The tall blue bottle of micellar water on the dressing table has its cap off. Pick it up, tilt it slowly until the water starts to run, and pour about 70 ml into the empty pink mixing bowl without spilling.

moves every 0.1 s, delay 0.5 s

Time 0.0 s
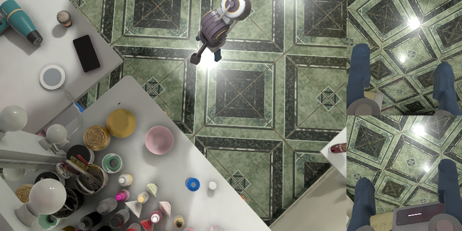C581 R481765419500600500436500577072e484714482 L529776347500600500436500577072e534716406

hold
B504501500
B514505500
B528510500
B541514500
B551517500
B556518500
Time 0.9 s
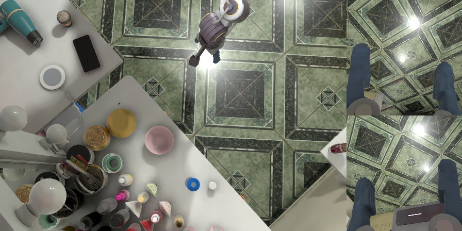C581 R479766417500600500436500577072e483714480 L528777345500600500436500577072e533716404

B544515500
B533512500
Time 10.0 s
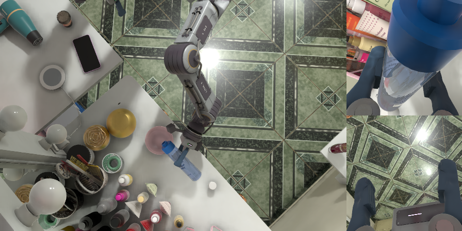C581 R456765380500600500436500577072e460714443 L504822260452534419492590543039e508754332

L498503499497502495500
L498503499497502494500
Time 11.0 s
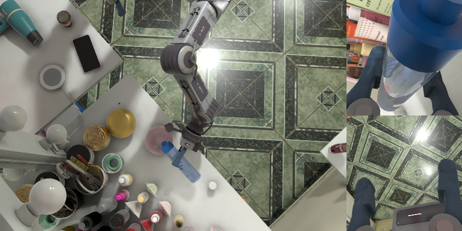C581 R456765380500600500436500577072e460714443 L503824260452534419505593536039e505757332

L499501499497502495500
L500501499498502496500
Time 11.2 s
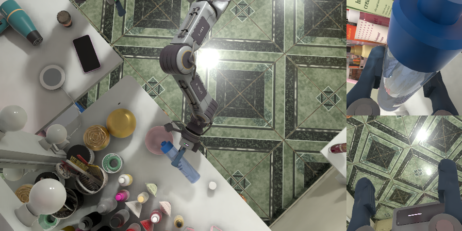C581 R456765380500600500436500577072e460714443 L503825259452534419509593534039e505757332

L500500500498501497500
L500499500498501497500
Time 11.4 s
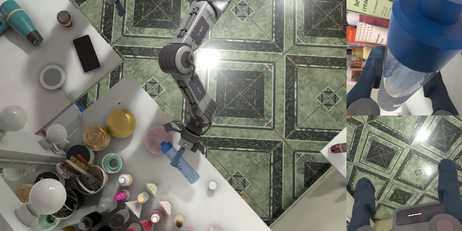C581 R456765380500600500436500577072e460714443 L502825259452534419512594533039e504758333

L499499499498501497500
L499499499498501497500
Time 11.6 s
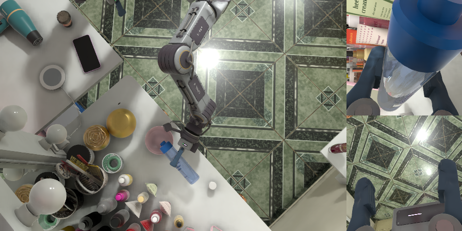C581 R456765380500600500436500577072e460714443 L502825259452534419515594531039e503758333

L499499499498501497500
hold
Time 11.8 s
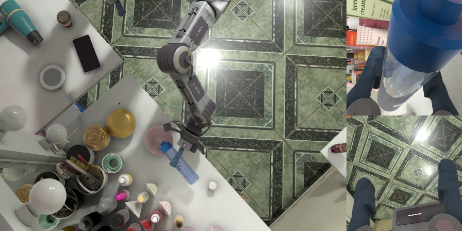C581 R456765380500600500436500577072e460714443 L502826259452534419518594529039e503759333

L500500500499501498500
L500500499499501498500
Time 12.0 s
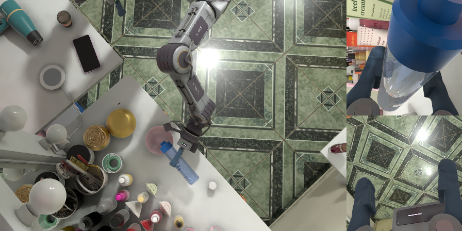C581 R456765380500600500436500577072e460714443 L502825259452534419519594528039e503759333

L499500499499501497500
hold
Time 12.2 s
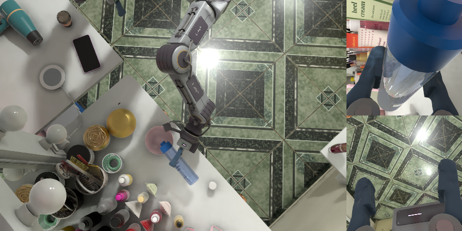C581 R456765380500600500436500577072e460714443 L502825259452534419521594527039e502759333

L499499500499501498500
L499499500499501498500
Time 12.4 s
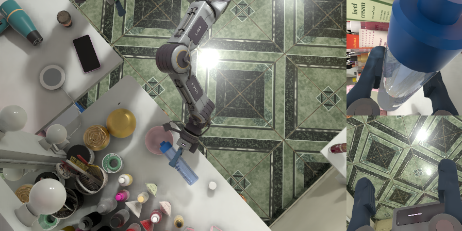C581 R456765380500600500436500577072e460714443 L502825259453534419523594526039e502759333

hold
L500500500499501498500
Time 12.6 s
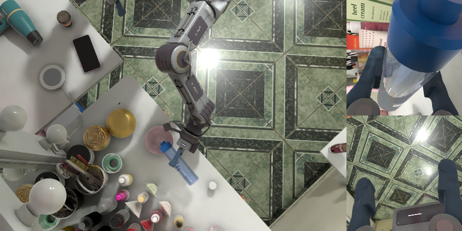C581 R456765380500600500436500577072e460714443 L502825259452534419524594525039e502760334

L500500500
L500500500499501498500
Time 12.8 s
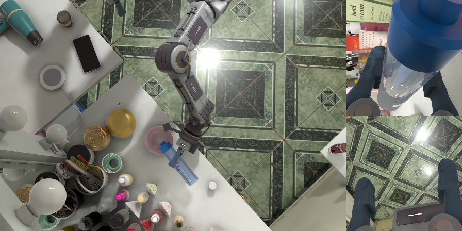C581 R456765380500600500436500577072e460714443 L501825259453535419525593525039e501760334

L500499499
L500499499499500499500
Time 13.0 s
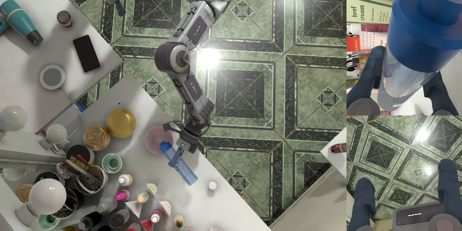C581 R456765380500600500436500577072e460714443 L501825259452535419527593524039e501760334

L500499499499500499500
L499499500499500499500
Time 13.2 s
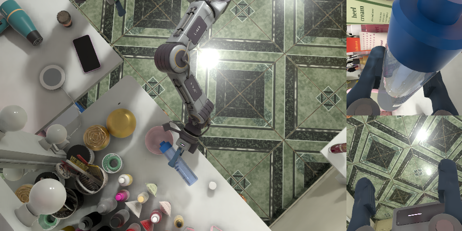C581 R456765380500600500436500577072e460714443 L501825259452535419528593524039e501760334

L499499500499501499500
L499499500499501499500
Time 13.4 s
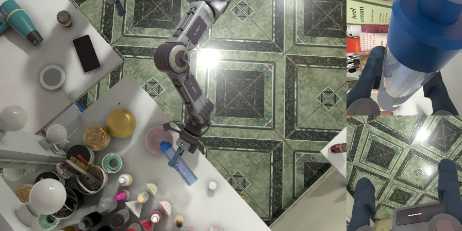C581 R456765380500600500436500577072e460714443 L501825259452535419529593523039e501760334

hold
L500499500499500499500
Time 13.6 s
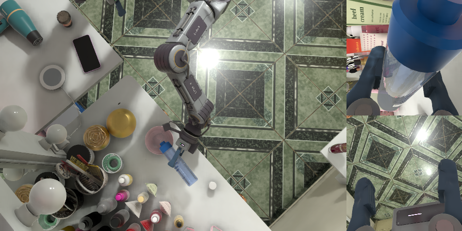C581 R456765380500600500436500577072e460714443 L501825258452535419529593523039e501760334

L500499500499500498500
hold
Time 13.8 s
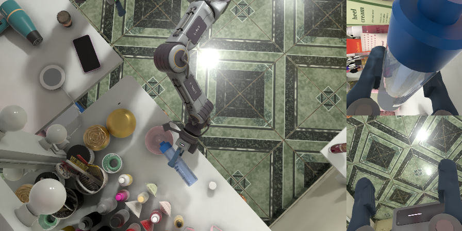C581 R456765380500600500436500577072e460714443 L501825258453534419530593522039e500760334

hold
hold
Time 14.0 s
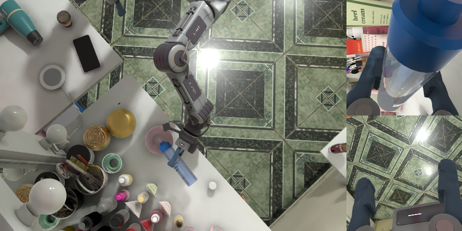C581 R456765380500600500436500577072e460714443 L501825258452534419530593521039e500760334

L500499499499501499500
hold
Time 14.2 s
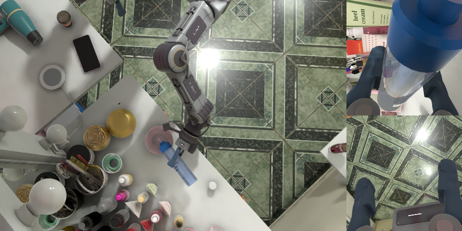C581 R456765380500600500436500577072e460714443 L501825258452534419531593521039e500760334

hold
L499500500500500499500
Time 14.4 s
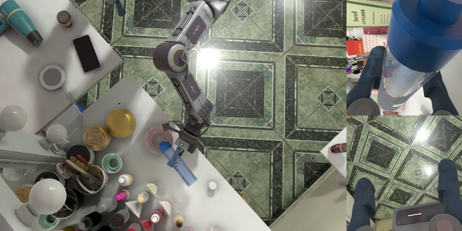C581 R456765380500600500436500577072e460714443 L501825258453534419532593520039e500760335

L499500500500500499500
L499499500
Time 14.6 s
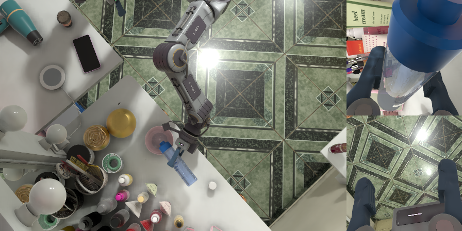C581 R456765380500600500436500577072e460714443 L501825258453534419532593520039e500760335

L500499500499501499500
hold
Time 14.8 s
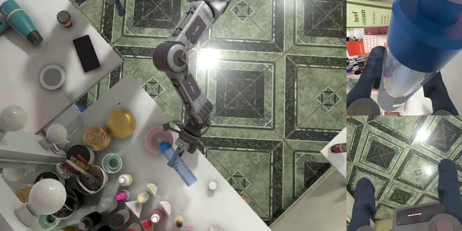C581 R456765380500600500436500577072e460714443 L501825258452534419533592519039e500760335

hold
L499499500500500499500
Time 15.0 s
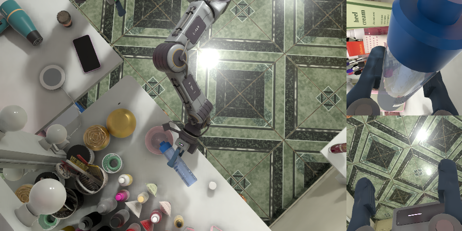C581 R456765380500600500436500577072e460714443 L501825258452534419533592519039e500760335

hold
L499499500500500499500
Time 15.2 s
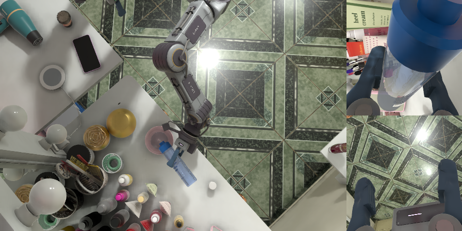C581 R456765380500600500436500577072e460714443 L501825258453534419534592519039e500760335

L500500500499500499500
hold
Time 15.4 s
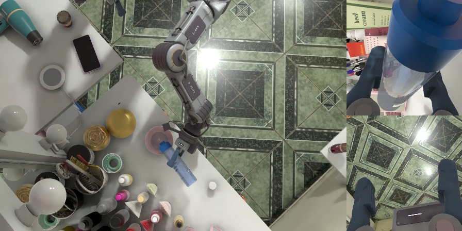C581 R456765380500600500436500577072e460714443 L501824258452534419534592518039e499760335

hold
L500499500
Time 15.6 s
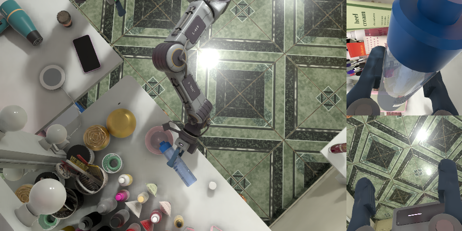C581 R456765380500600500436500577072e460714443 L501824258452534419535592518039e499760335

L500499500500501499500
hold
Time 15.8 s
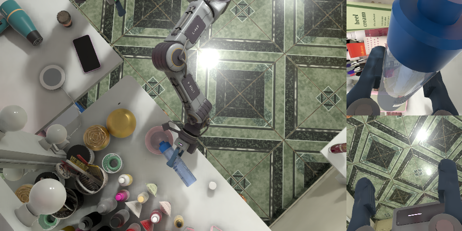C581 R456765380500600500436500577072e460714443 L500824258453535419535592518039e499760335

hold
L500500499499500499500
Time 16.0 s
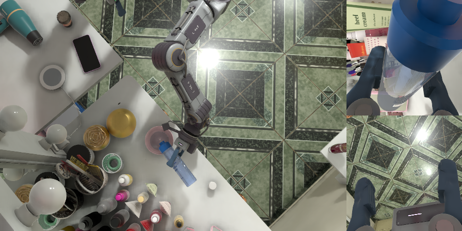C581 R456765380500600500436500577072e460714443 L500824258453534419536592518039e499760335

hold
hold
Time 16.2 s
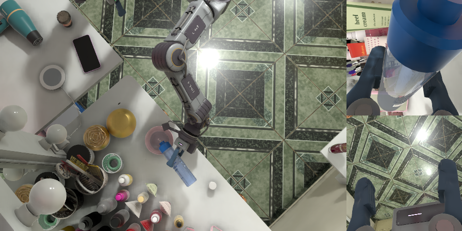C581 R456765380500600500436500577072e460714443 L500824258453534419536592518039e499760335

L500499500
hold
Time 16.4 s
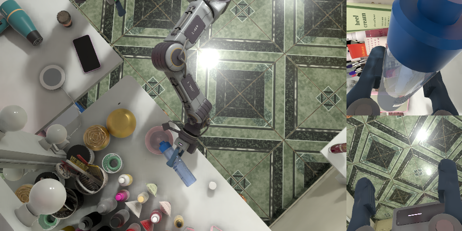C581 R456765380500600500436500577072e460714443 L500824258452535419537591517039e499760335

hold
L500501500502499503500
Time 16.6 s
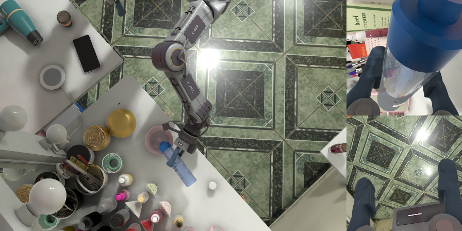C581 R456765380500600500436500577072e460714443 L500824258452534419537591517039e499760335

L502502501503498506500
L503503502506496511500
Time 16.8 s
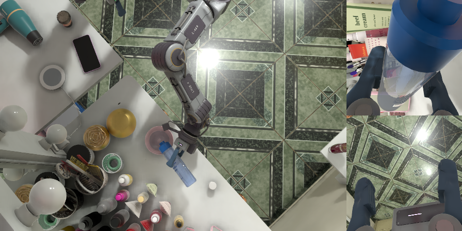C581 R456765380500600500436500577072e460714443 L500824258453534419537591517039e499760335

L504503503508494515500
L505502503510493517500
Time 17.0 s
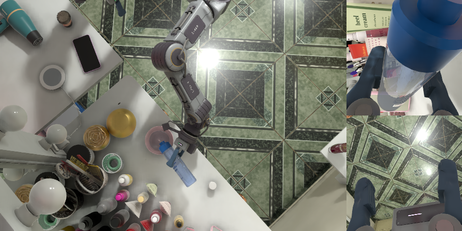C581 R456765380500600500436500577072e460714443 L500824258453534419537591517039e499760335

L505499503511492518500
L505495502511492519500
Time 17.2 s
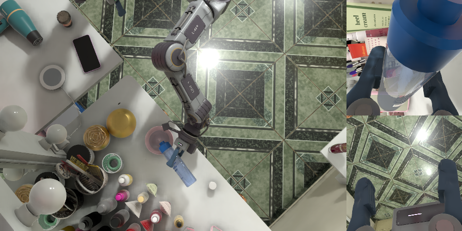C581 R456765380500600500436500577072e460714443 L500824258453534419536592518039e499760335

L505492502511492519500
L504488500511493519500e517484496
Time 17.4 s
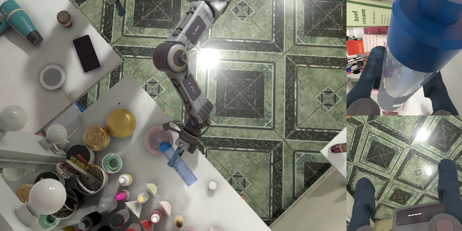C581 R456765380500600500436500577072e460714443 L501825259452534419529593522039e500760335

L504485499511493519500
L503483496510492519500
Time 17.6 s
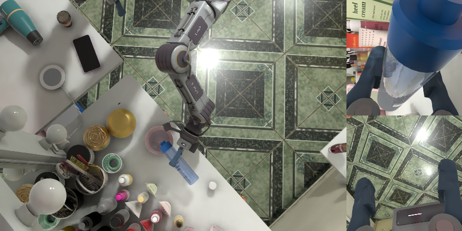C581 R456765380500600500436500577072e460714443 L502825259453534419518594529039e502759334

L503483494510492519500
L504484492510492519500
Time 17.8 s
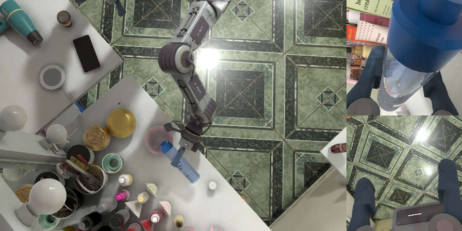C581 R456765380500600500436500577072e460714443 L503824260453534419506593536039e504757333

L506485490511492519500
L507486488511492519500
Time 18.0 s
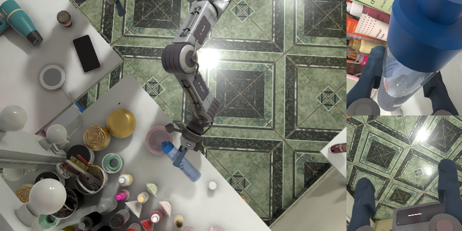C581 R456765380500600500436500577072e460714443 L503822260452535419494590542039e506755332

L508487487511492519500
L508489486510492519500
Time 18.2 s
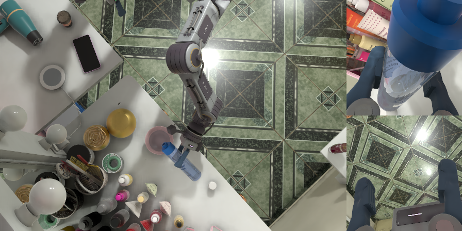C581 R456765380500600500436500577072e459714443 L504819259452534419482586547039e509752332

L509491485510492519500
L509492484510492519500
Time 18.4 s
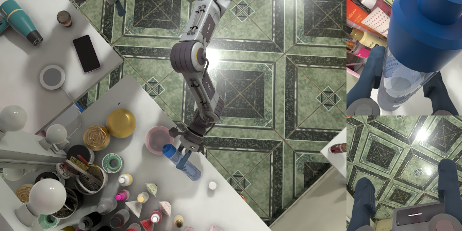C581 R456765380500600500436500577072e459714443 L505817258452534419470580551039e512749331

L509494484511492519500
L509496484511492519500
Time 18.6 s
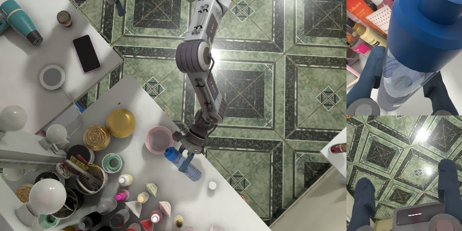C581 R456765380500600500436500577072e459714443 L506814256452535419459573555039e516747331

L509498485511492519500
L509499485510492519500
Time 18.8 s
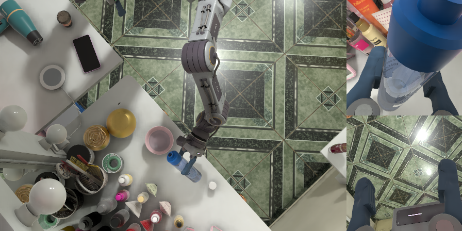C581 R456765380500600500436500577072e459714443 L507813253452534419448564557039e519746330

L509500486510492519500
L509503486511492519500
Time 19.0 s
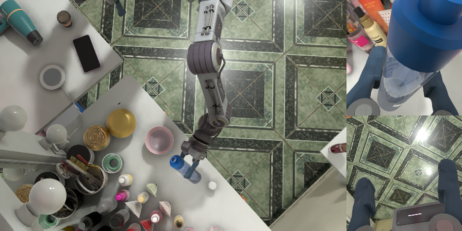C581 R456765380500600500436500577072e459714443 L509811250452534419439554558039e523745330

L508505487511492518500
L507509487509493516500
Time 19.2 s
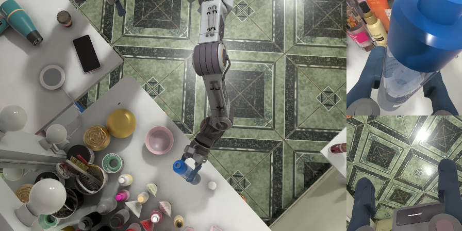C581 R456765380500600500436500577072e459714443 L510811247452534419431542559039e527746329

L507513487507494513500
L506516490505496509500
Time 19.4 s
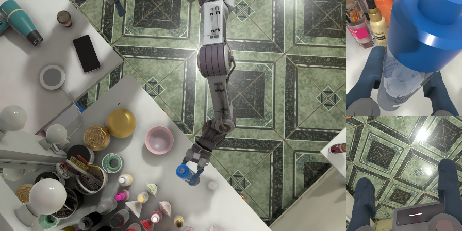C581 R456765380500600500436500577072e459714443 L511811245452534419424530558039e530746328

L505516493
L503513497
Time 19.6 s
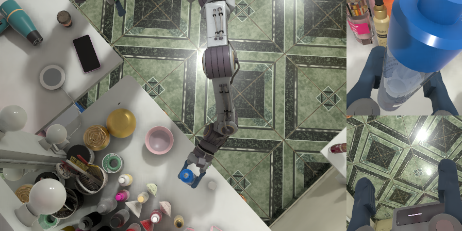C581 R456765380500600500436500577072e459714443 L513811242452534419419518555039e534748327

L501509499
L500505500
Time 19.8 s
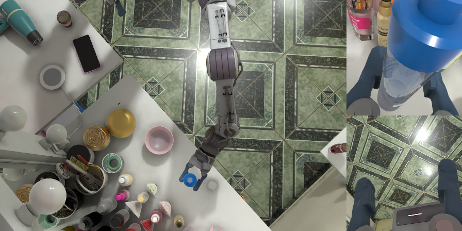C581 R456765380500600500436500577072e459714443 L514813240452534419415507553039e536750326

hold
hold
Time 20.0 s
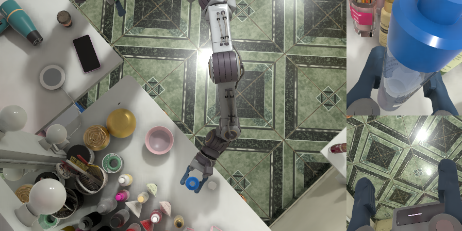C581 R456765380500600500436500577072e459714443 L515816238452534419414501551039e538754325

hold
L500500500500500500519
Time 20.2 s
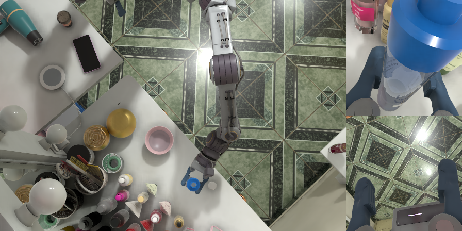C581 R456765380500600500436500577072e460714443 L515818238453534419414500550039e539757324

hold
hold
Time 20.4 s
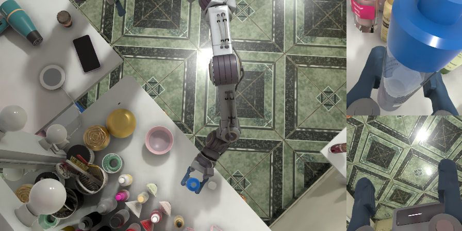C581 R456765380500600500436500577072e460714443 L515819238453534419414500550039e539757324

hold
hold
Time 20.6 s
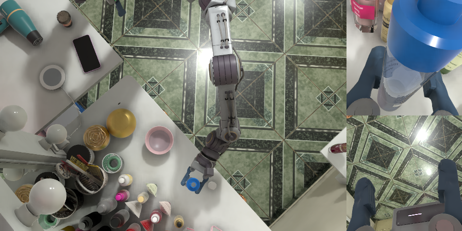C581 R456765380500600500436500577072e460714443 L515819238453534419414500550039e539757324

hold
L501500502500500500514
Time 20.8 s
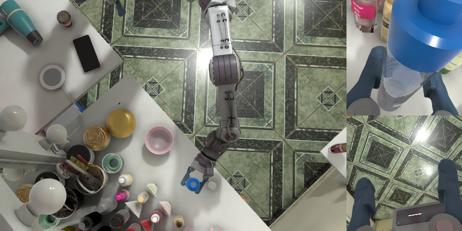C581 R456765380500600500436500577072e459714443 L515819238453534419414500550039e539757324

L504500506
L508500513
